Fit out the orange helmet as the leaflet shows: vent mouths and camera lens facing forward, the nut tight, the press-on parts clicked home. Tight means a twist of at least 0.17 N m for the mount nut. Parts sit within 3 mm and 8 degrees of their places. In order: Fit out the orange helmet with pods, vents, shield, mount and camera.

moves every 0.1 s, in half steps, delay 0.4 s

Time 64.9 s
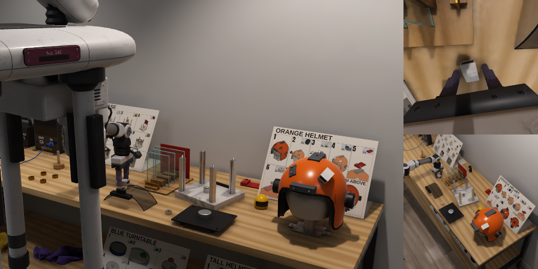C515 R419685733500600500470500405052e395603648

R500500500
hold
hold
hold
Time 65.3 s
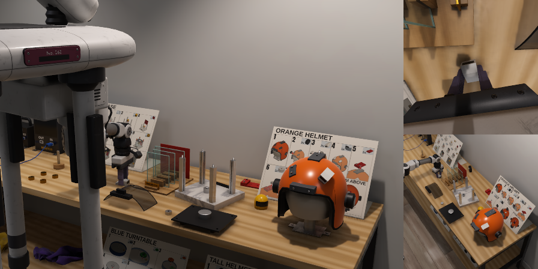C515 R420685733500600500470500405029e396603649

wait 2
R500478500
R502456497501502498500
R514440488505514494500
R529436472508528486500
R549434452512532484500
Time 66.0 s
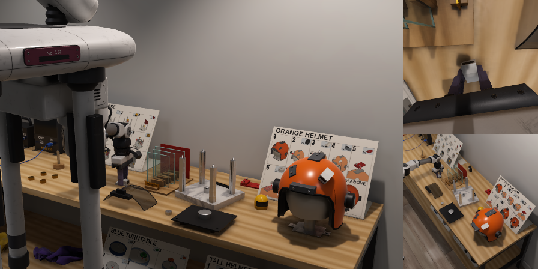C515 R419685733500600500470500405029e396603649

R566438437512532484500
R579444427514532485500
R585448426514530485500
R587450426514528488500
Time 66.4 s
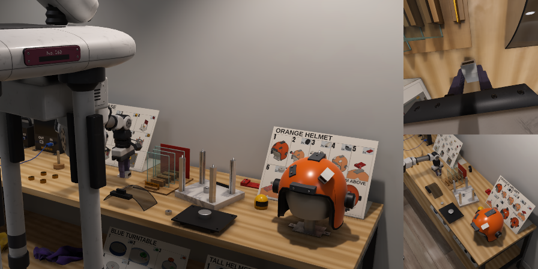C515 R423673730505600503460505408029e386596646

R590454426514530488500
R593458425516530489500
R593458428515530491500e491496495
R593460428515530491500e500498500
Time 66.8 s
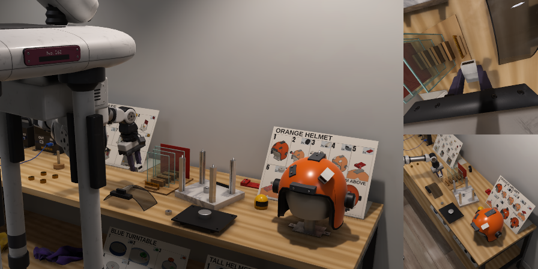C515 R438661715517598511442519421029e371589639

R595462429515530491500e506492505
R597462430515530491500
R597462430516530492500
R599466430516530492500
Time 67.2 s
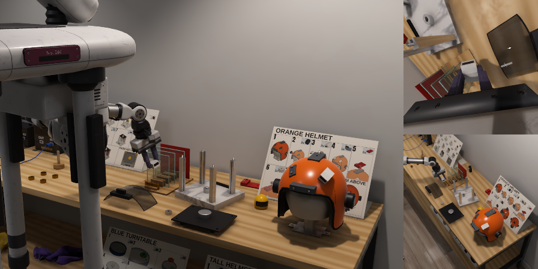C515 R457652700527595518428532438029e368586636

R599466430516530492500
R600466433515530491500
R601466434515528494500
R601468434515528494500
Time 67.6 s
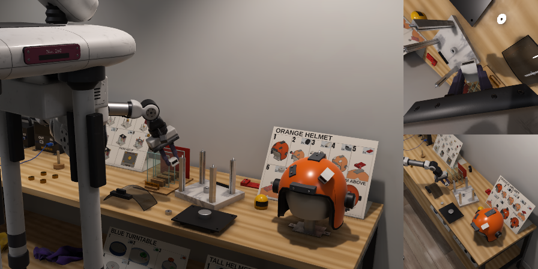C515 R477643684537590522419542460029e371584639

R602468433515528494500
R603468435516528492500
R604468437516526492500
R603470438513526493500
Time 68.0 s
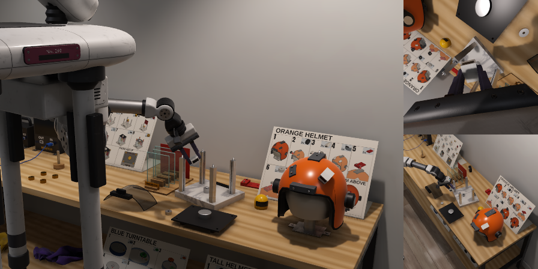C515 R499636670546586523415550483029e381581644

R603472438512524494500
R603472438512522494500
R604472437513520493500
R604472441512518494500
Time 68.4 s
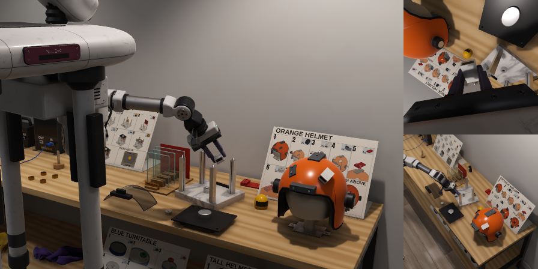C515 R521630655555581522417555506029e398578650

R600474443511516496500
R590478448508512496500
R578480454506510495500
R562484465505506496500
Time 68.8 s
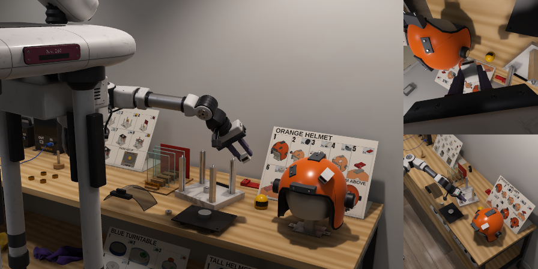C515 R543624642562576520422557525029e418576653

R546488473504504498500
R525494484
hold
R500500500
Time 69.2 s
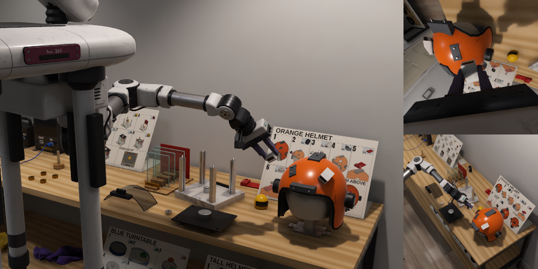C515 R562619630566573518426557536029e438573651

hold
R501502498
R503510492
R505520484
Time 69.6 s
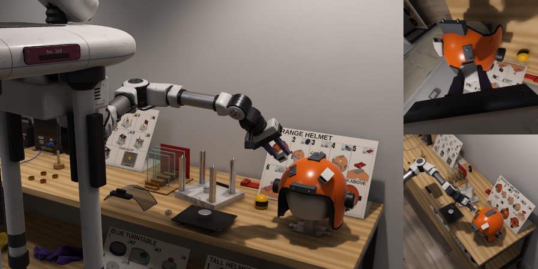C515 R569617626567572518427557539029e445572649

R509526479
R510526480
R513524487
R513522493
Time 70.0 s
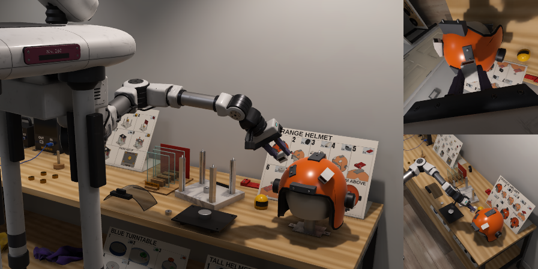C515 R569618626567572518427557539029e445573649

R511516499
R510512503
R510510503
R509510502
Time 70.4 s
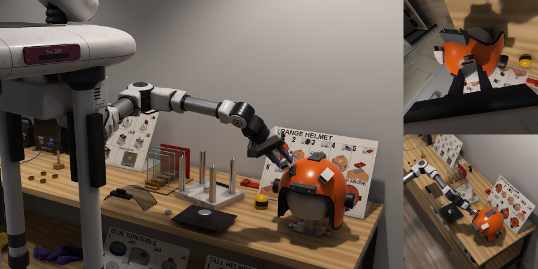C515 R571623622567572518427557539029e449575648

R509508502
R508508503
R509510505
R512514504
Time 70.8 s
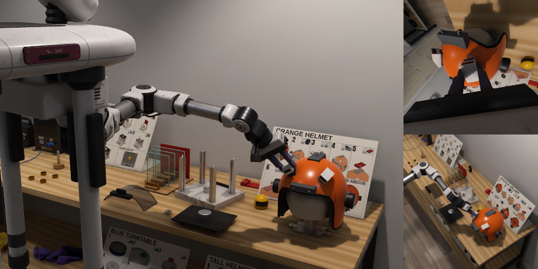C515 R574626622566572518427557538029e451577648

R516520505
R520524507
R520524507
hold
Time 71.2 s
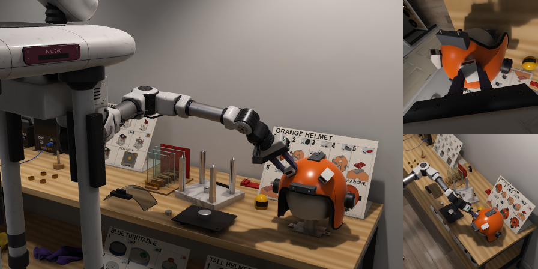C515 R575627622567572518428557539029e452578647

hold
R512514504
R503504502
R500500500
